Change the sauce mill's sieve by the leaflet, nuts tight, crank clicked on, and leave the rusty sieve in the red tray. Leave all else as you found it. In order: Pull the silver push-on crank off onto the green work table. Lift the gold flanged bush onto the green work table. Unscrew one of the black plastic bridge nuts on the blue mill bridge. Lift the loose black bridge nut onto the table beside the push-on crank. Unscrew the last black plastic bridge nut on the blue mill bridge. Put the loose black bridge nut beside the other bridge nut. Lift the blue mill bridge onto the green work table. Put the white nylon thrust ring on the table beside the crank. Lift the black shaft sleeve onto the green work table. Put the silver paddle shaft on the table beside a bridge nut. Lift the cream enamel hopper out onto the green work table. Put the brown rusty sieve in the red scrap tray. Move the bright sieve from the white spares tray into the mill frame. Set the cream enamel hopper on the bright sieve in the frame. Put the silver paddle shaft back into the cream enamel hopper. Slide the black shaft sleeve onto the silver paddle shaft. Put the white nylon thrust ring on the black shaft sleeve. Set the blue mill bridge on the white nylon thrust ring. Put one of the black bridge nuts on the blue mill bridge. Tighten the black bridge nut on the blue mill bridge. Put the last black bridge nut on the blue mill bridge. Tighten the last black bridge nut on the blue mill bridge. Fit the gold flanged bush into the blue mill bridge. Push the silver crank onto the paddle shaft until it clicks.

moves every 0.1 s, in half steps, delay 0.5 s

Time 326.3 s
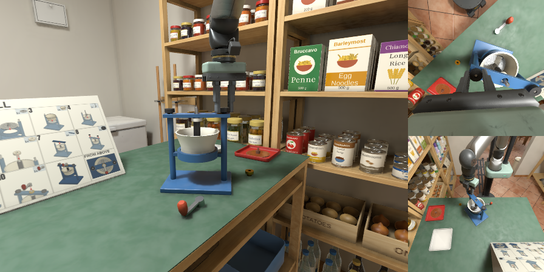C513 R512519400500600500402500482028e525431315

R499502497500606500500e466516495
R499502497500606500500
R498502499500604500500
R498502499500604500500
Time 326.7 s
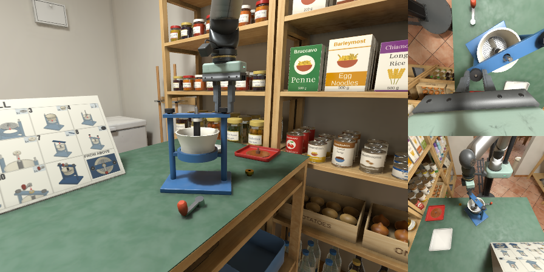C513 R513519400500600500420500560028e518433313

R498502499500606500500
R498502499500606500500
R498502499500582500500
R500502500500538500500e484512500
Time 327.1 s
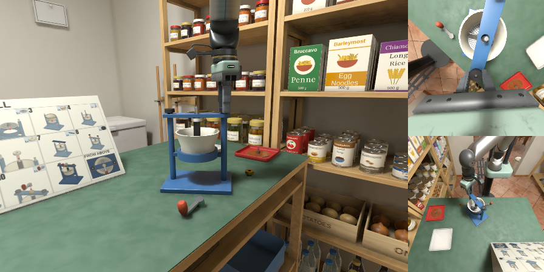C513 R513519400500600500489500599028e511437312

hold
hold
hold
R500502500500500500514
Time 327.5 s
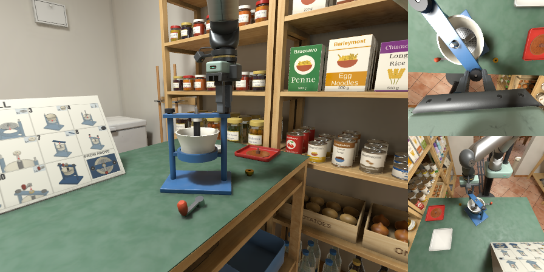C513 R513519400500600500567500574028e504441312

hold
R500500500
R500498500500498500500
R500500500500474500500
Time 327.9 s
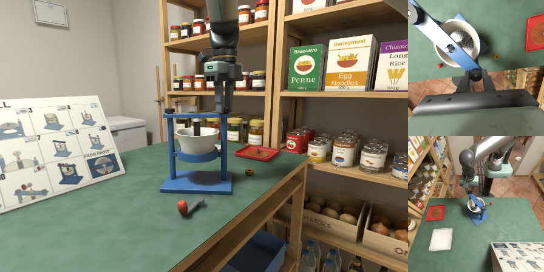C513 R513519400500600500570500571028e503442312

R500500500500432500500
R500500500500406500500
R500500500500398500500
R500500500500396500500
R502498501500396500500
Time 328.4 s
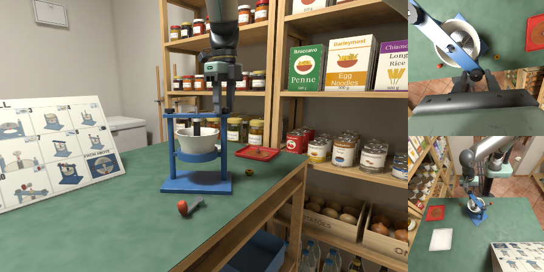C513 R512519400500600500568500573042e504442312

R500500500500396500500
R500500500500396500500e523490504
R500500500498396499500
R500500500500396500500
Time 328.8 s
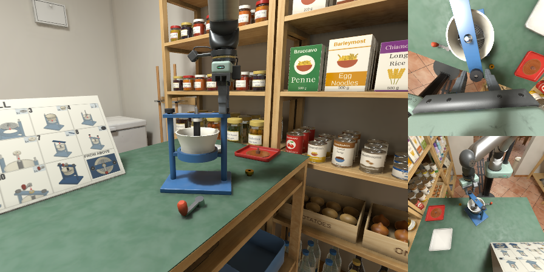C513 R512519400500600500503500600042e511437312

R500500500500396500500
R500498500500396500500
R500500500500396500500
R500500500500396500500
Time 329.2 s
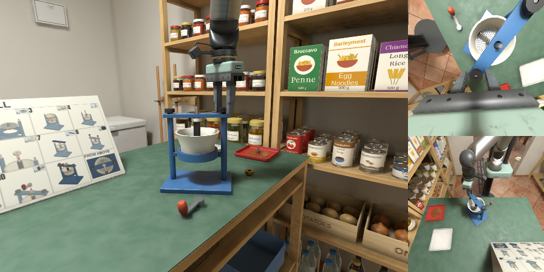C513 R513519400501600500430500571042e517434313

R500500500500396500500
R499500502498396499500
R500500500498396499500
R500500500500396500500
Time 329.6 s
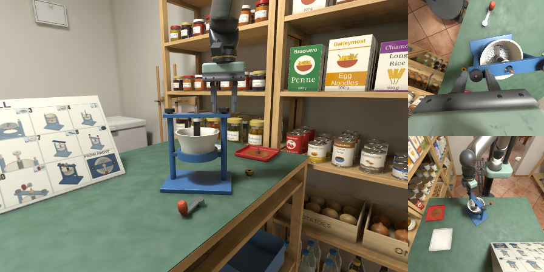C513 R512519400500600500400500498042e523432314

R501500498500396500500
R500500500500396500500e516496504
R500500500500396500500
R500500500500396500500
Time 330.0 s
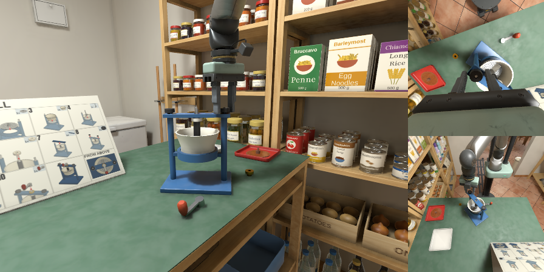C513 R513519400501600500425501434042e527431315

R500500500500396500500
R500500500500396500500
R500500500500420500500
R500500500500464500500
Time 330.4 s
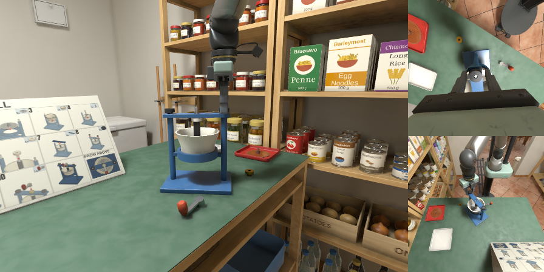C513 R513519400500600500496501400042e532430317

R499500502500492500460
R498500499499500502460
R500500500499500502460
R500500500500500500490
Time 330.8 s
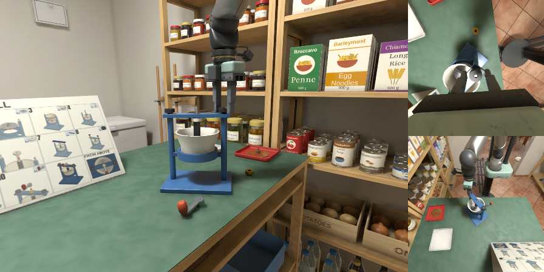C513 R512519400500600500570500428042e537429318

R500500500500524500490
R500500500500564500490
R500500500500592500500
R500500500500600500500
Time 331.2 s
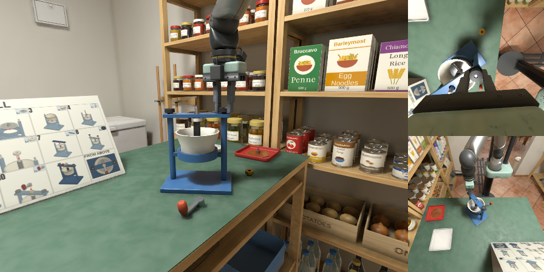C513 R512519400500600500580500441027e538429319

R500500500500600500500
R500500500500600500500
R500500500500600500500
R501500498500600500500e471504490
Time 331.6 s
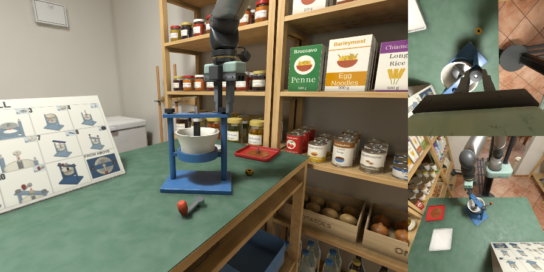C513 R512519400500600500557500418027e536429318

R501500498500600500500
R501500498500600500500
R501500498500598500500
R501500498500598500500
